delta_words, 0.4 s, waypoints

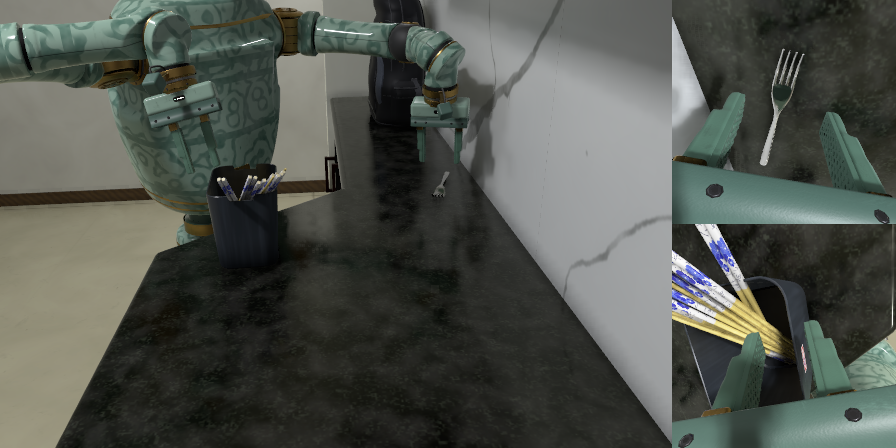R -229 300 946, 24 95 -21, -97 21 -13, 32. L 203 383 1203, 5 99 15, -96 1 28, 60. Camera 479, -1 40 91, 100 3 0

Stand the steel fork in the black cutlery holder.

R right 0 tipaway 0 L down 8 away 1 close 9
